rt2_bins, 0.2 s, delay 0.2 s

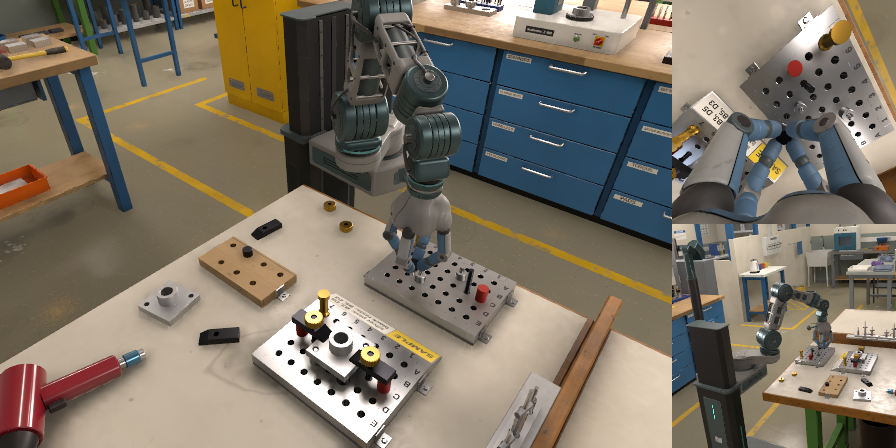R 448 -328 103, -1 0 -100, 97 23 -1, 15, tips 0 -17 155, 17 0 155, 0 17 155, -17 0 155. Base. Camera 838 -917 703, -57 56 -60, 70 72 0

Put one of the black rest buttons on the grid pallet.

0 137 135 115 128 128 128 254 128 128 128 128 128 128 128 128 128 128 128 128 128 128 128
